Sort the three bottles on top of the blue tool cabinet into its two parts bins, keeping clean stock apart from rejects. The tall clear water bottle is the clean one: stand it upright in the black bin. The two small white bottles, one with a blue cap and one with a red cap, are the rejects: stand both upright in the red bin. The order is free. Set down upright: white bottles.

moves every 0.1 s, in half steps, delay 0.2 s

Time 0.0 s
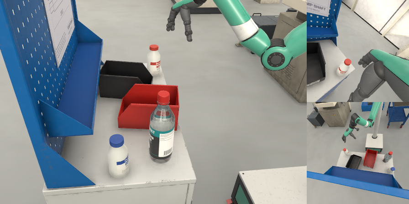C535 R531598524498600500447499585119t521486652i530630654m506630655

hold
R495502507498506504500t500506501i500494501m500494500
R486506514496516508500t500511501i500489501m500488500
R480508520493524511500t500511501i500487500m500488500
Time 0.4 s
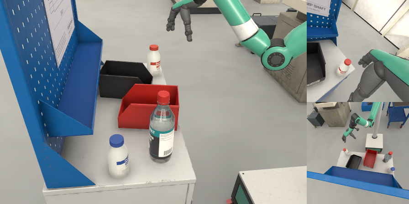C535 R531598524497600500447498585119t521487652i530629654m506630655

R480508520491526515500t500512500i500489500m500488500
R482506516494528518500t500512500i500489500m500488500
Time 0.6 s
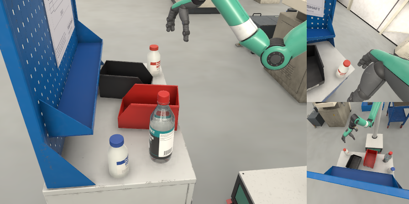C535 R529599526494600498454499589105t522495653i530620655m506621654

R484506515495530517500t500512500i500488500m500488500
R484506515495530517500t500503500i500499500m500499500
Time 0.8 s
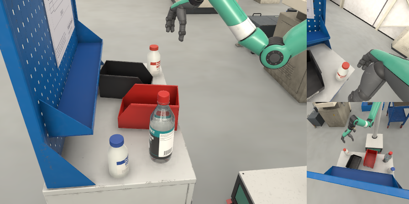C535 R527600528488599496464499593091t521502653i530613655m506614654

R486506514496530518500t500511500i500494500m500497500
R486506511498530520500t500503500i500497500m500495500
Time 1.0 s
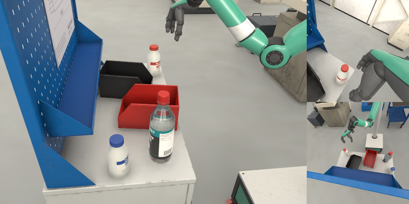C535 R524601530481598496475499597076t521509653i530605655m506606655

R487508513499530518500t500503500m500495500
R486508514499528518500t500505500i500496500
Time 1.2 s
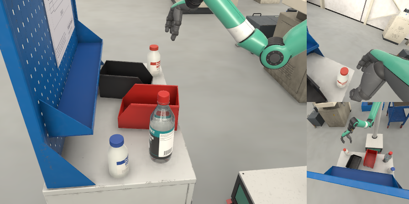C535 R522601531473596497487499599071t521514653i530604655m506607655

R484508512501528517500t501514499i500491499m500497499
R484510512501530517500t500498500i500501500m500499500
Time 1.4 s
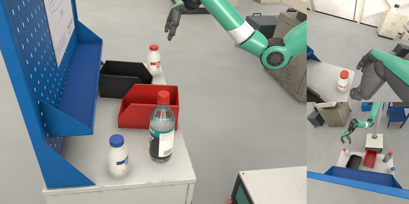C535 R521602533466594500498499600068t522514653i530602655m506603655

R484510512502530519500i500504500
R481514512504530518500t499492500
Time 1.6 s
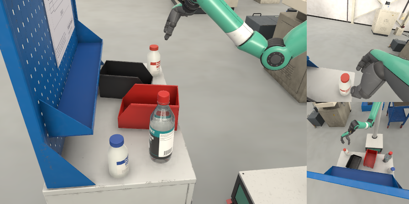C535 R519603535460592504510500600056t522522653i530597654m506601654

R479520512505530516500
R479526512504522512500
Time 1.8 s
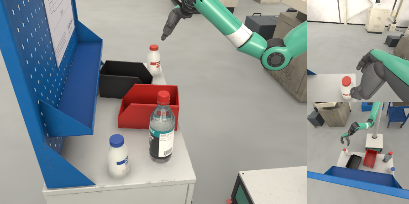C535 R517604536455589510521500598066t521515653i530601655m506602654

R481528508502510506500
R487520503
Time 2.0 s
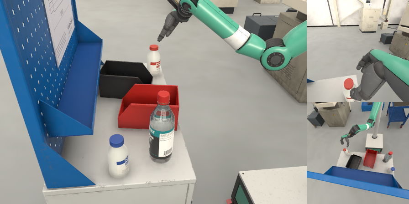C535 R514607538451586517532500595068t521514653i530602655m506602655

R496508501
hold
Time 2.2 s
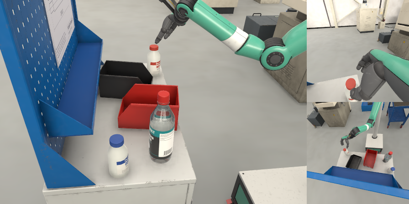C535 R512610539450585518534500594068t521514653i530602655m506602655

hold
R498502501t500502500i500499500m500499500
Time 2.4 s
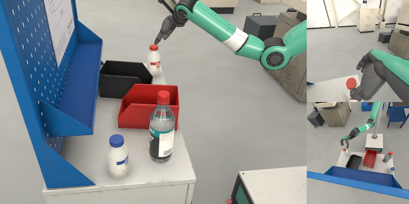C535 R511610539450585518534500594068t521514653i530602655m506602655

R492514503t500506500i500495500m500495500
R484526505
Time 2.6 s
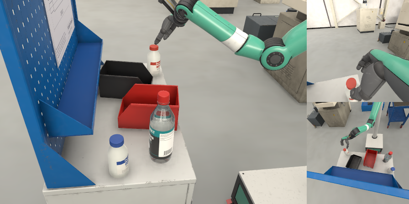C535 R511610539450585518534500594068t521514653i530602655m506602655

R478538507t500505500i500495500m500495500
R476542509t500501500i500499500m500499500
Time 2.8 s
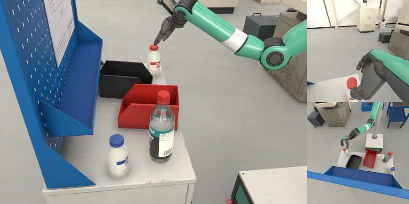C535 R510613539450585518534500594061t521517653i530599655m506599655

R479536509t501509499i500494499m500497499
R484524505t500499500i500499500m500499500
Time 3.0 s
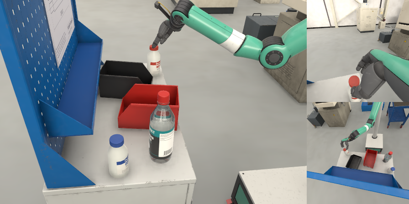C535 R508617540451585518534500594056t521520653i530596655m506596655

R491514502t500507500i500495500m500496500
Rt500498500i500501500m500499500
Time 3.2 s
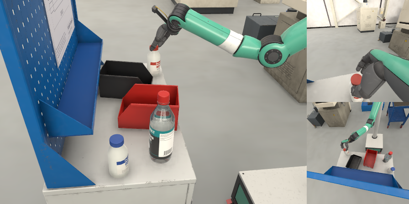C535 R505621541451585518534500594050t522524653i530594654m506595654

Ri500501500
Rt500501500i500498500m500498500
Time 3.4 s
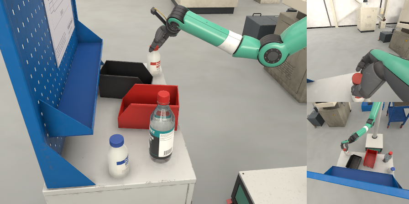C535 R505622541450585518534500594048t522525653i530592654m506593654

Rt500504500i500496500m500496500
Ri500496500m500496500
